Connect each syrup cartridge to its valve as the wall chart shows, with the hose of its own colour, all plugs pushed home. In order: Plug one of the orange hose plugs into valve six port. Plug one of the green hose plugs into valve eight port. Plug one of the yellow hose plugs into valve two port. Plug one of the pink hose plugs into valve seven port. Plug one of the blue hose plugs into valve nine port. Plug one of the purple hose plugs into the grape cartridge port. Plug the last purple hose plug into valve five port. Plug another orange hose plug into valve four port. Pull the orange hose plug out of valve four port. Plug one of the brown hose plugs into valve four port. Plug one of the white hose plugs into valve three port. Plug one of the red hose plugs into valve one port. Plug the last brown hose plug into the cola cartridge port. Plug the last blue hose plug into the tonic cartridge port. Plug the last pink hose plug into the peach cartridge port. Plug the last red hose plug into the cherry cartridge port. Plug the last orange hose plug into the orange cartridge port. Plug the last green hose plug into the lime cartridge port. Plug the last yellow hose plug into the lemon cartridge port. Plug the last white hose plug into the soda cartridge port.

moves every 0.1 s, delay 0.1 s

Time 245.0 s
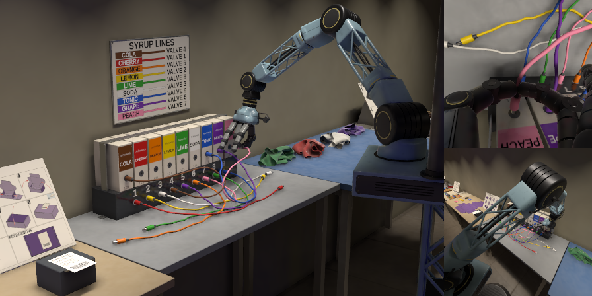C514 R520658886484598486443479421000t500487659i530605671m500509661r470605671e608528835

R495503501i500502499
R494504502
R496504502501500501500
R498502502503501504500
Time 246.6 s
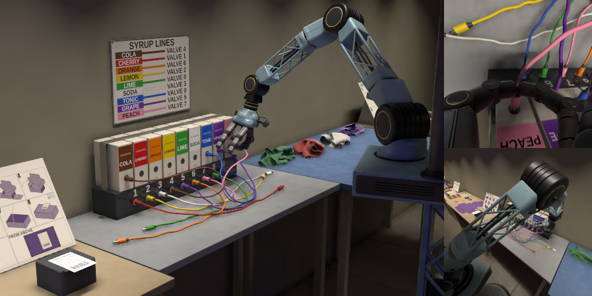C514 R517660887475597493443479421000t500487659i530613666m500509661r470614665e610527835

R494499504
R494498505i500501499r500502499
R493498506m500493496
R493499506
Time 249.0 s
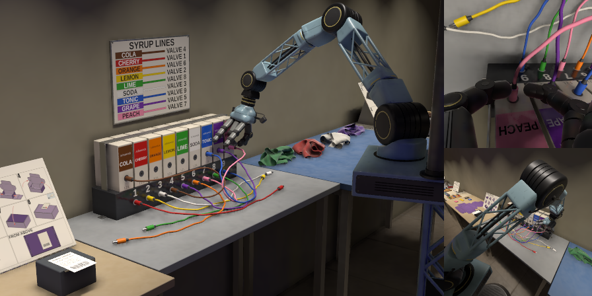C514 R516655888475597493442479421017t500479657i530625657m500518660r470625657e610525833

R533487476500518499500
R527494481500522498500
R521499485500524498500
R520500486500525498500
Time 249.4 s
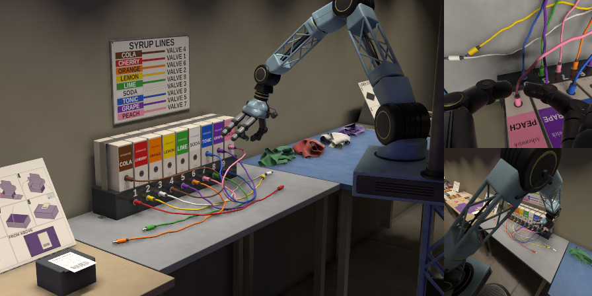C514 R529649879475597500425481437016t500479658i530625657m500518660r470625657e616510820

R520500487500525497500
R519501487501525497500
R518502488501525497500
R519501488500525497500
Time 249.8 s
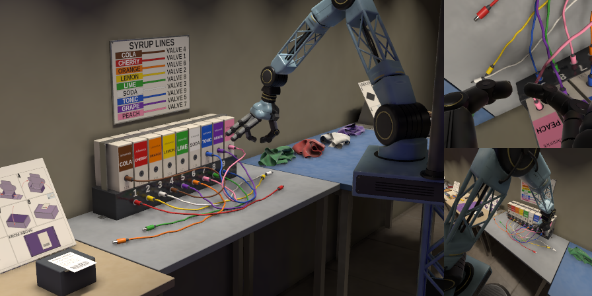C514 R537649874479597510407483469016t500479658i530625657m500518660r470625657e611502808

R519501488499525497500
R518502488500525497500
R519504487500524497500
R519508487499524497500
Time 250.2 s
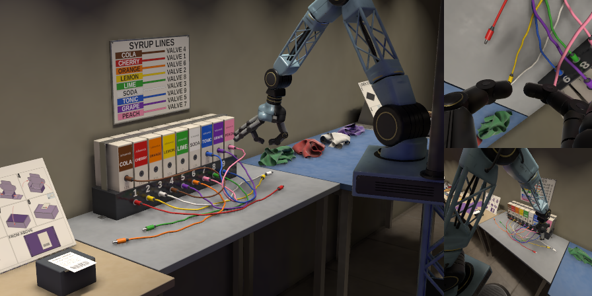C514 R545650869487598516401486505016t500479658i530625657m500518660r470625657e605498797

R520517488499525497500
R519528489499524498500
R516544488499520498500
R514556491500515498500
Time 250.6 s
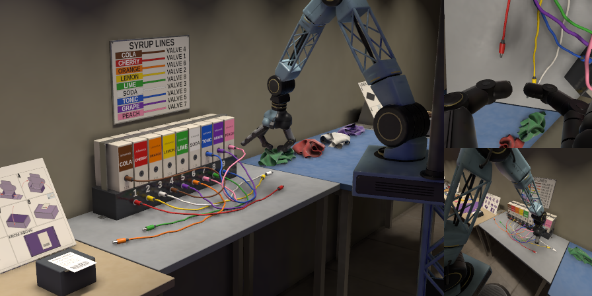C514 R553657863495598517409489541016t500479658i530625657m500518660r470625657e598498792

R510554494500511498500
R507541495500507499500
R505523497500503500500
R502508499500501500500
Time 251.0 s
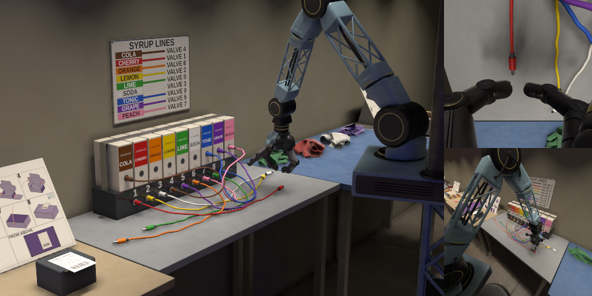C514 R558678861501599517418491557016t500479658i530625657m500518660r470625657e585509799

hold
hold
R498510494500498501500
R495521489500496501500
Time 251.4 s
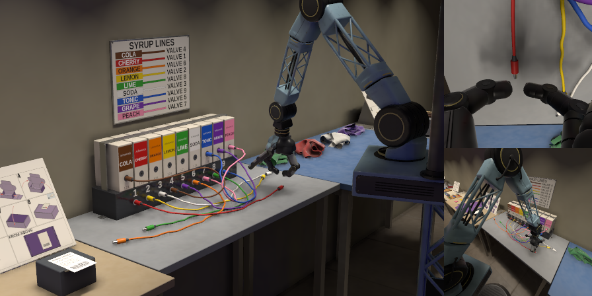C514 R559680860501599517419491557016t500479658i530625657m500518660r470625657e584510800

R493529486500495502500
R491529485501495502500
R494522488501496502500
R496513493
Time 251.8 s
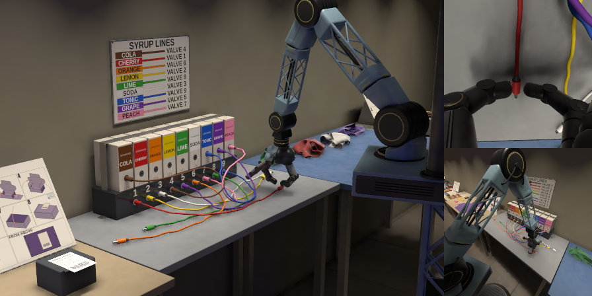C514 R556690855498599517415489552016t500479658i530625657m500518660r470625657e579516804

R499505497
hold
hold
hold
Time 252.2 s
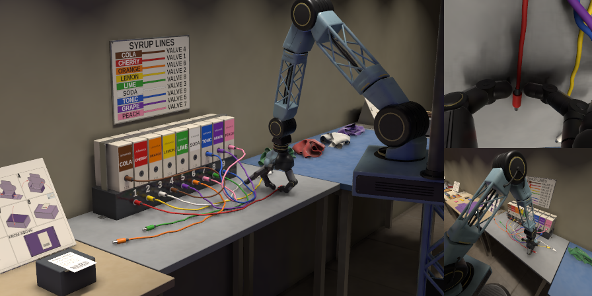C514 R555694853496598517415488551016t500479658i530625657m500518660r470625657e577518805

hold
R500501501
R500502501499500501500
R500503501
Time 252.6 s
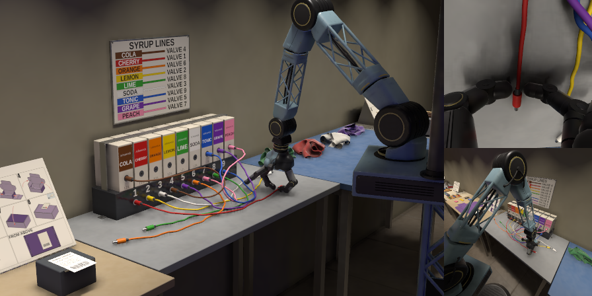C514 R555694853496598517415488551016t500479658i530625657m500518660r470625657e577518805

Rt500501500m500499500
Rt500505500m500495500
hold
Rt500504500m500495500
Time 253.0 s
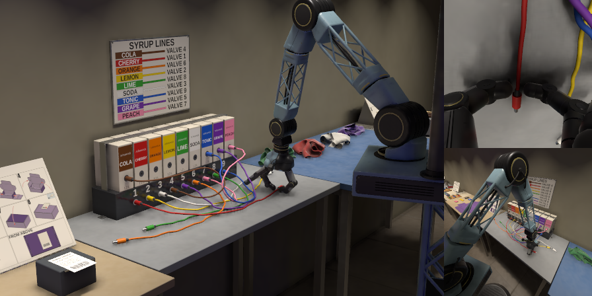C514 R555695853495599516415488551013t500481658i530625657m500517660r470625657e578518807

Rt500504500m500495500
Rm500495500
Rt500504500m500495500
R500501500t500504500m500495500
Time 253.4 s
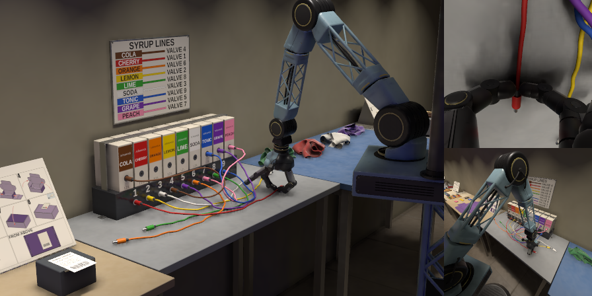C514 R555695854495599516415488551003t500485658i530625657m500511660r470625657e578518807

Rt500501499m500497499
Rt500503498i500496504m500494497r500495504
R500502500t500504497i500493506m500493496r500493506
Ri500493506r500493506
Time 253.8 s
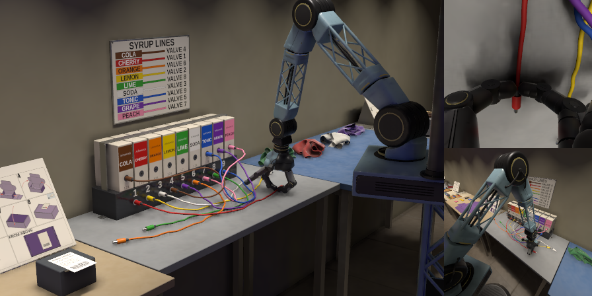C514 R555695854495599516415488551002t500486658i530624658m500510661r470624658e578518807

Ri500492506r500492506
Ri500492506r500492506
Ri500492506r500492506
Ri500492505r500492505
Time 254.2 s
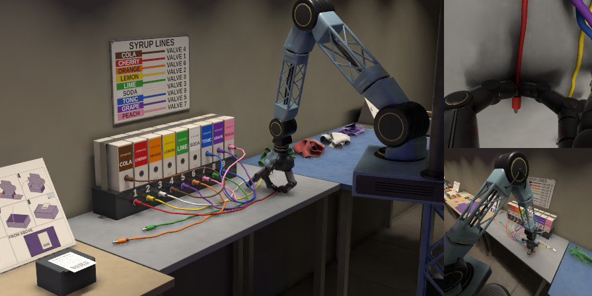C514 R555695854495599516415488551000t500486658i530615665m500510660r470614666e578518807

R500500500
R501492497501499500500i500499500r500499500
R503481491501498500500i500502498r500503498
R502467484502495501500i500504498r500504497
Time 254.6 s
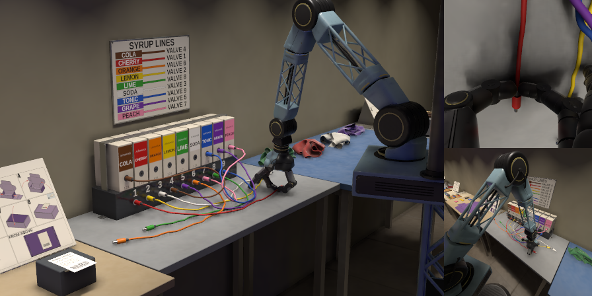C514 R555694853495599517414488550000t500486658i530607670m500510660r470606670e579518806

R499457477502493501500i500502499r500502499
R492455471502490501500
R486457467502486501500
R480461465502484501500
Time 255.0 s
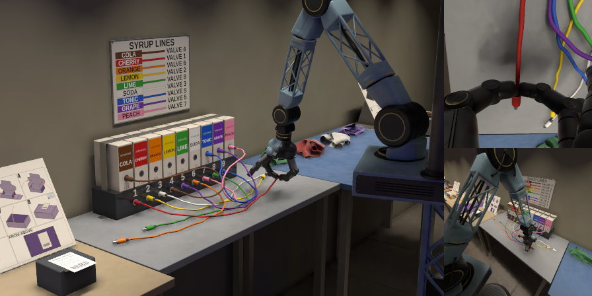C514 R554677844492598519410485541000t500486658i530610668m500510660r470610668e586504792

R477464465501483501500i500502499r500502499
R474466464501482502500i500502498r500503498
R473467464501481502500i500502498
R470469464501482501500i500502498
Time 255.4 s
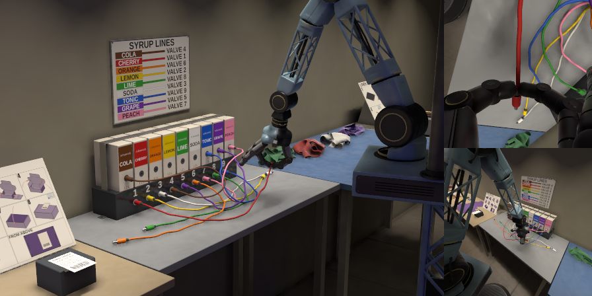C514 R544662829485597519403482517000t500486658i530611668m500510660r470611667e595493778

R466474465500482501500i500503498r500501499
R460481468499482501500r500502499
R456487471499483501500
R452493473499484501500r500501499
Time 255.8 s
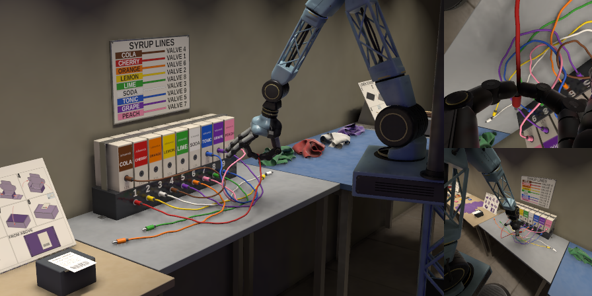C514 R530650814479596516402480490000t500486658i530614665m500510660r470613666e602489770

R449496473499485500500i500501500r500502498
R449497475499485500500r500502498
R450497475499485501500r500500499
R451496475499484501500r500499501
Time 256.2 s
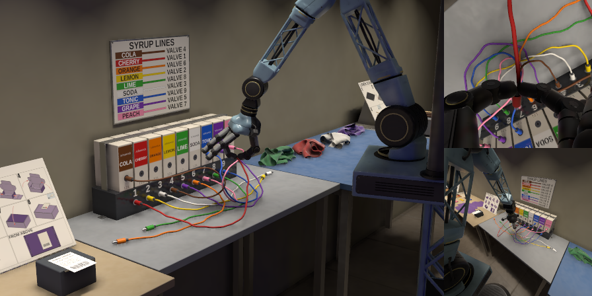C514 R509648803477597510407481468000t500486658i530615665m500510660r470616664e595492772

R451496474499484501500i500501499
R450497474499485500500i500502498
R450497475499485500500i500501499
R450498476499485501500i500499500
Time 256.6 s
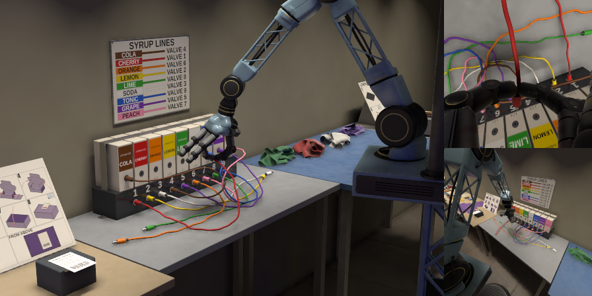C514 R488646792475597503417481448000t500486658i530616665m500510660r470615665e585497775

R450499476499485501500
R449504478499486500500
R448510482498488500500
R451520488498491500500
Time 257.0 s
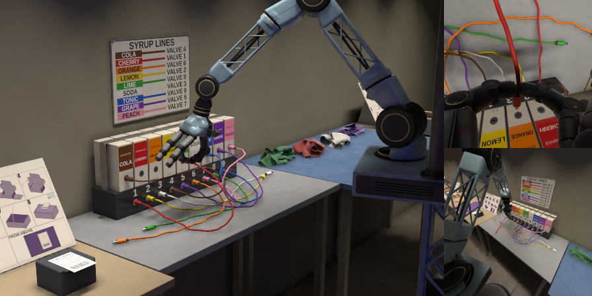C514 R466646782476597497430481431000t500486658i530614665m500510660r470615665e573507779

R455528494498493500500
R466531497499495500500
R480529500499497500500
R493518501
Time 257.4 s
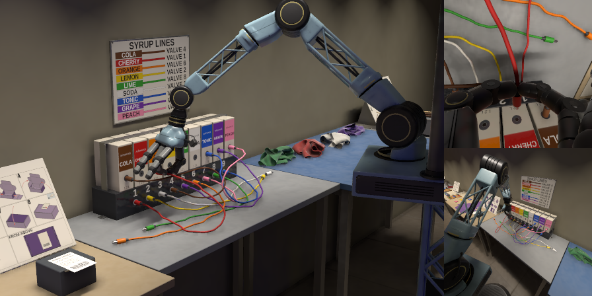C514 R447657778479597492438480424000t500486658i530615665m500510660r470615665e557523784

R499507501
hold
Ri500499501r500499501
Ri500497503r500498502
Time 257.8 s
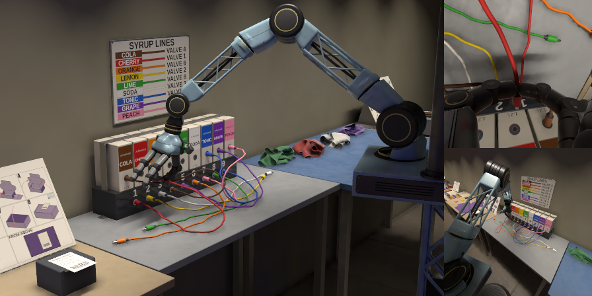C514 R446662778478597491439479424000t500486658i530615665m500510660r470615665e554527785

R498499502501501501500i500496503
R491496508501502502500i500495503r500500499
R484493514502503502500r500502498
R482492518502504503500i500498501r500502498
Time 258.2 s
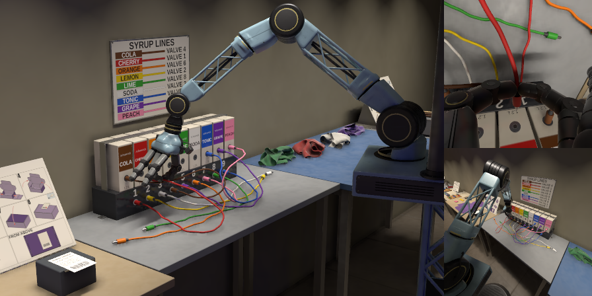C514 R444661779477597492438479424000t500486658i530610668m500510660r470613667e554527785

R484493515502503503500
R491495509
R497498503501501501500
Ri500499501
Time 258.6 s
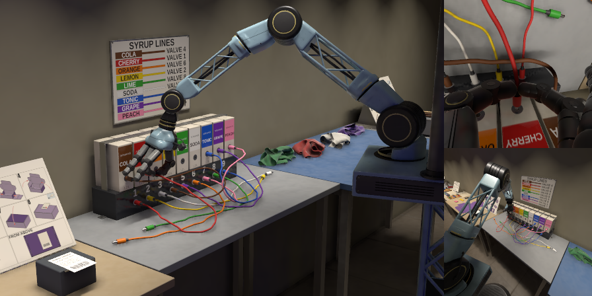C514 R438658786474596496436479426000t500486658i530609669m500510660r470610669e552528785

hold
R500500500
hold
R498502500
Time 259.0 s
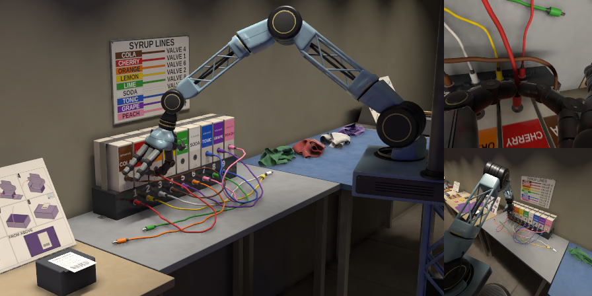C514 R437658786473596496435479427000t500486658i530608669m500510660r470610669e552528784

R496503501
R495505503
R495504503
R497503503501497500500
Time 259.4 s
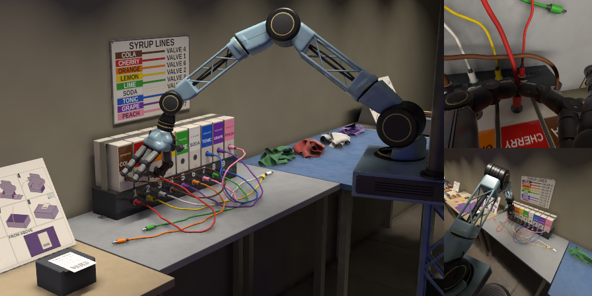C514 R436660786473596496435479427000t500486658i530608669m500510660r470610669e551529784

R497501502502492502500
R498500502501492502500
Ri500501499
Ri500502499r500507495
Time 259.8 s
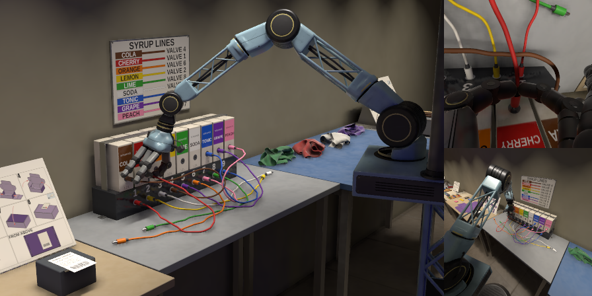C514 R435660787472596495442479421000t500486658i530608669m500510660r470610669e551531786

Ri500503498
Ri500504498r500507495
R497499503i500504497r500505496
R495499505i500504497
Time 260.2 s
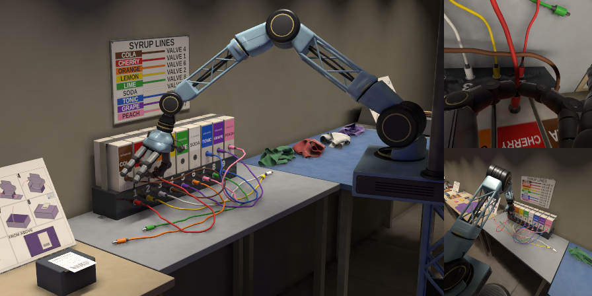C514 R435660787472596495442479421000t500486658i530612667m500510660r470616664e551531787

R494499506i500504497r500503497
R493499506r500503497
R493499505
R493498506
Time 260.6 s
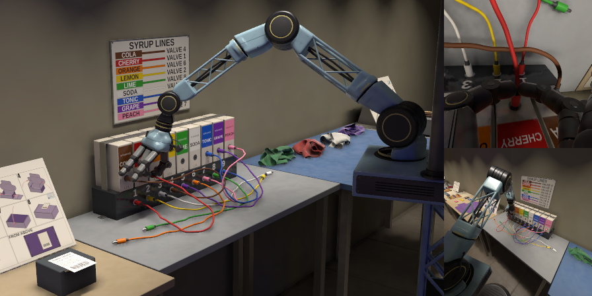C514 R433660788472596495442479421001t500486658i530616664m500510660r470615665e550532787

R493499506m500493496r500505496
R493498506t500506497i500499500m500492496
R492497507
R491497507i500498501m500491495r500502498
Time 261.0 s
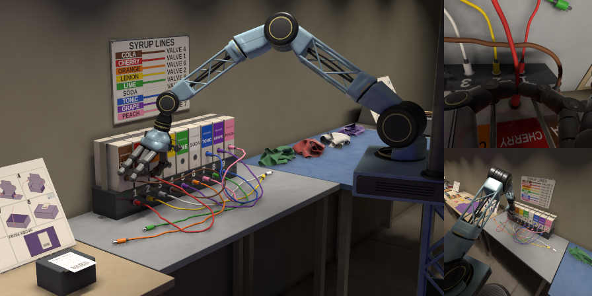C514 R432660789472596495442479421001t500485659i530615664m500510660r470617664e550534788

R493498506
R491498507t500507496i500498502m500489494r500501499
hold
Rt500508495i500497502m500488493r500503498
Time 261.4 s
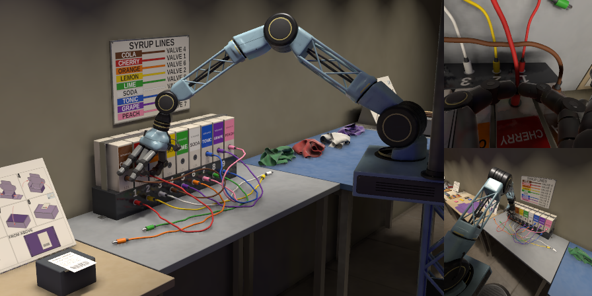C514 R432660789473596495442480421001t500485659i530614665m500510660r470614666e549534788

hold
Rt500509495i500498502m500487492r500502498
R499501501500500500500t500510495i500498501m500486492
R499500501t500508495i500501500m500489493r500501499
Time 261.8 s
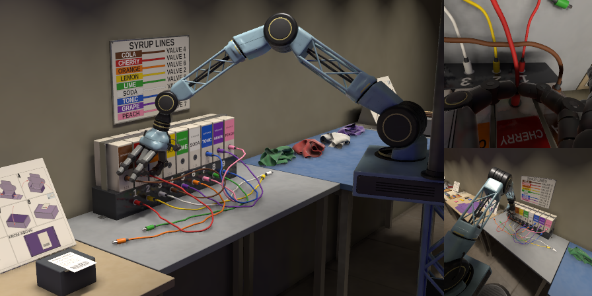C514 R432660789473596495442480421001t500485658i530611667m500510660r470616664e549534788

R499498501500500501500t500501498i500507495m500498497r500505496
Rt500495499i500513490m500507499r500508494
Rt500494500i500511491m500509500r500507494
R498498501t500494500m500509501
